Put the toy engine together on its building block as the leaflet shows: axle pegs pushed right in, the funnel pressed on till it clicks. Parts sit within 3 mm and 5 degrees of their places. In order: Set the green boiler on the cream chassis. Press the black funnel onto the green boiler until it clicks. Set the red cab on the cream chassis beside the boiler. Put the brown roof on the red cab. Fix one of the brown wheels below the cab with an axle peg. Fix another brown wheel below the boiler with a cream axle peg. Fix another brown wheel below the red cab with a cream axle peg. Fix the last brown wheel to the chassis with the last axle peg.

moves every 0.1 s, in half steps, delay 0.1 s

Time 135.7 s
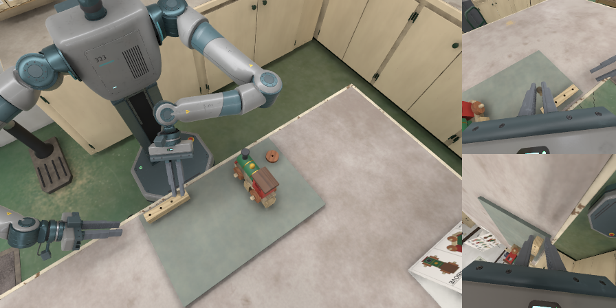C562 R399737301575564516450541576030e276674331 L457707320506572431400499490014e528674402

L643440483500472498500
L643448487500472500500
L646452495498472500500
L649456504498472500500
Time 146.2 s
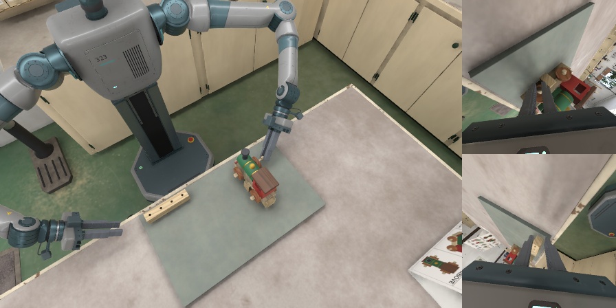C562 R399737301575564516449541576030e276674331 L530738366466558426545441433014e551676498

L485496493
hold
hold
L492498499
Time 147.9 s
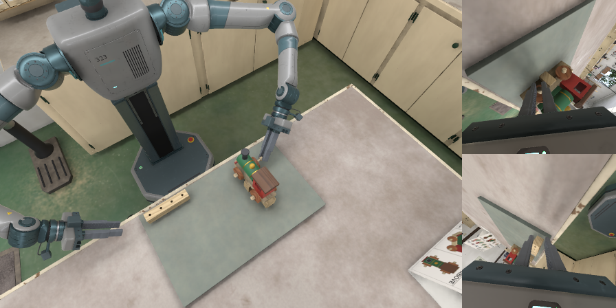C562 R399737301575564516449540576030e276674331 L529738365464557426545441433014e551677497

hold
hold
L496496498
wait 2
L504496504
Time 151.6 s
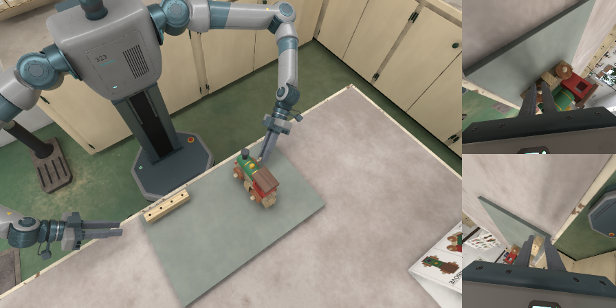C562 R399737301575564516449540576030e276674331 L528738365463558427543441432014e551678497

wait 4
L498496500
hold
hold
hold
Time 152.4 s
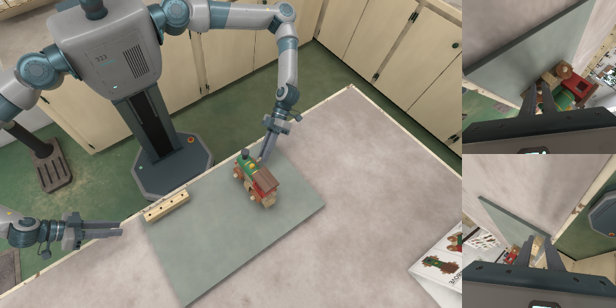C562 R399737301575564516449541576030e276674331 L528738365463558427543441432014e551678496

L490496495
L481496489
L473496484
L473498484
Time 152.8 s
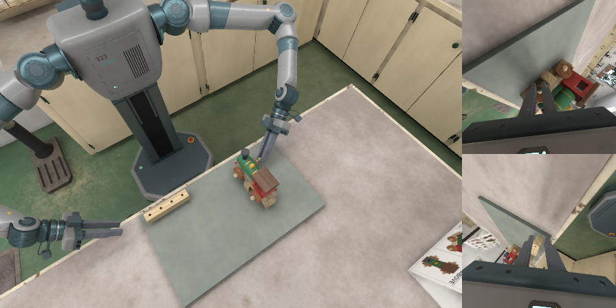C562 R399737301575564516449541576030e276674331 L526738364463558427543441432014e551678496

L481498489
hold
hold
hold
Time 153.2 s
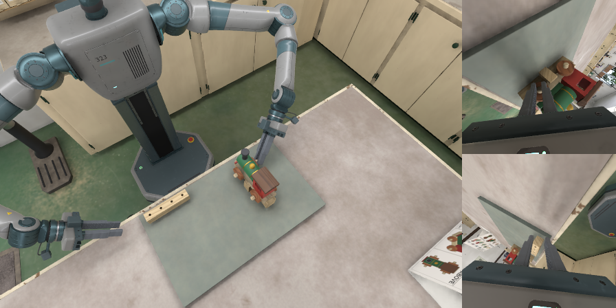C562 R399737301575564516449540576030e276674331 L524738362463558427543441432014e552678494

hold
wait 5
L498496500498500500516
hold
hold
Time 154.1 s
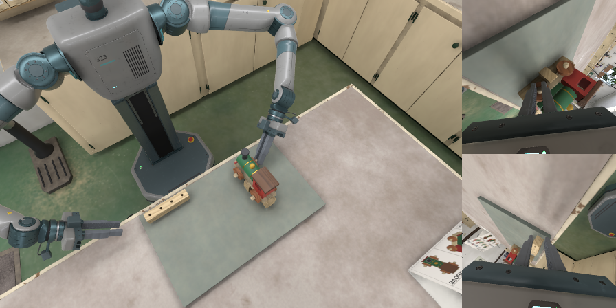C562 R399737301575564516449540576030e276674331 L524738362463557427543441432028e552678494

hold
hold
hold
hold
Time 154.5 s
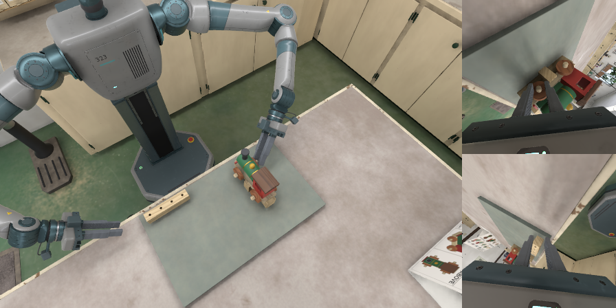C562 R399737301575564516449541576030e276674331 L523738362463557427543441432030e552679494

hold
hold
hold
hold
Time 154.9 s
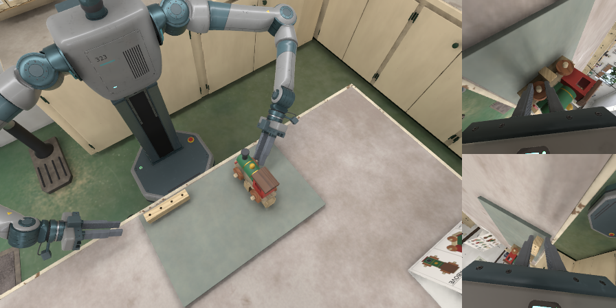C562 R399737301575564516449541576030e276674331 L523738362463557427543441432030e552679494

hold
L498498502500500500470
hold
hold
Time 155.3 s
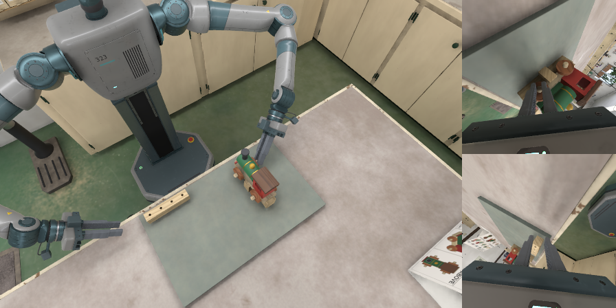C562 R399737301575564516449541576030e276674331 L523738362463557427544441432014e552679494

hold
L500498502
hold
hold
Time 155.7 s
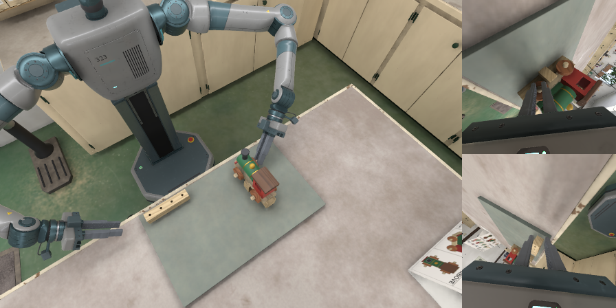C562 R399737301575564516449541576030e276674331 L523738362463557427543441432014e552679494

hold
hold
hold
L500500502
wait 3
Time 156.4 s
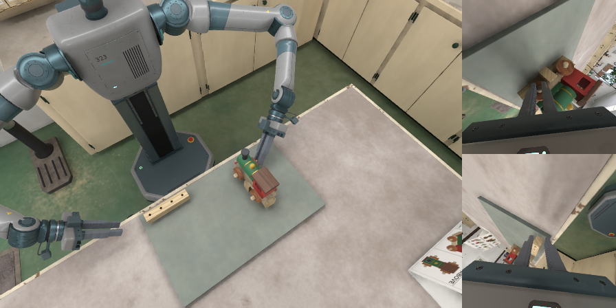C562 R399737301575564516449541576030e276674331 L524738362463557427543441432014e552679494

L498498500
L496498498
L494498498
hold
hold
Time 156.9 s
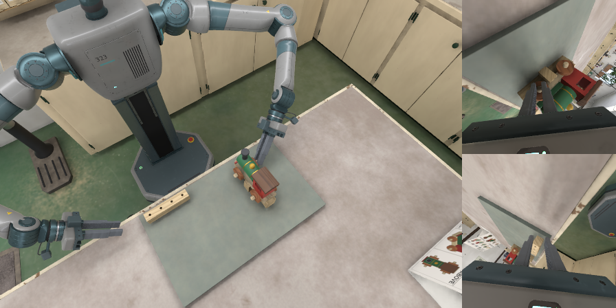C562 R399737301575564516449541576030e276674331 L523738362463557427544441432014e552679494

hold
hold
hold
L496498500500500500516
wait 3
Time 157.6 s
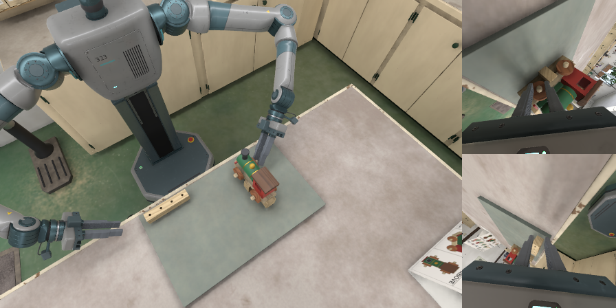C562 R399737301575564516449541576030e276674331 L523738362463557427544441432030e552679494

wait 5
L513494515e501488508
L530488530
L556482550
L573478559500500500520
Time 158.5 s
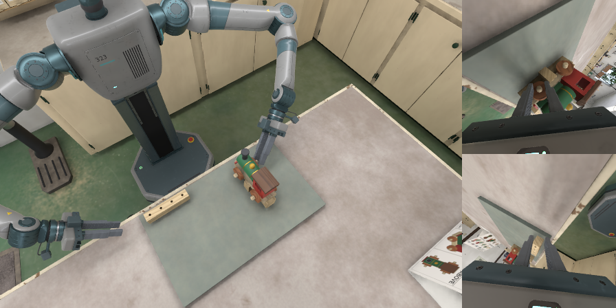C562 R399737301575564516449541576030e276674331 L525737363463557427544441432030e552677495

L591468541
L601462512
L596460474
L584464451
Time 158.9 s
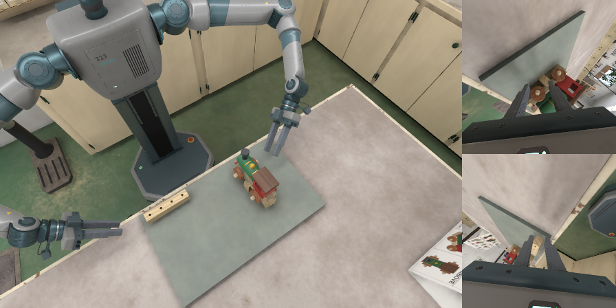C562 R399737301575564516450541576030e276674331 L539733370463557427544441432050e551674501

L566468449
L551474462e510504451
L533482481
hold
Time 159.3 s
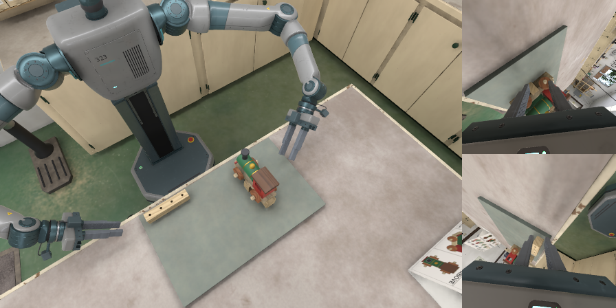C562 R399737301575564516449540576030e276674331 L551728362463557427544441432050e552676493

hold
hold
hold
hold
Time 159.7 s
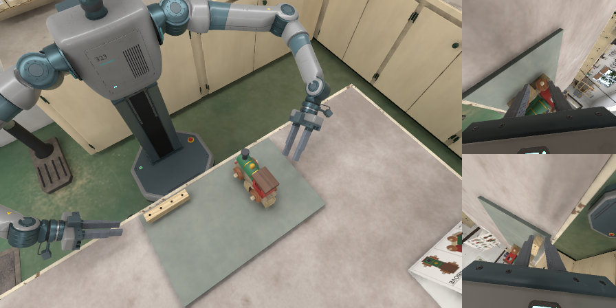C562 R399737301575564516449541576030e276674331 L553727361463557427544441432050e553676491

hold
hold
hold
hold
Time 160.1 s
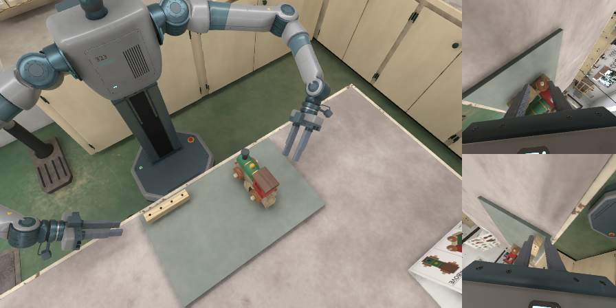C562 R399737301575564516449540576030e276674331 L553727361463557427544441432050e553676491

hold
hold
hold
hold
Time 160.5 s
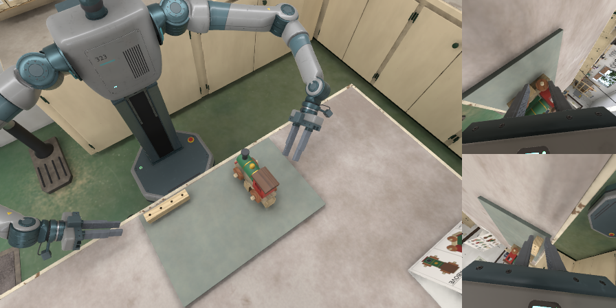C562 R399737301575564516449541576030e276674331 L553727361463557427544441432050e553676491

done
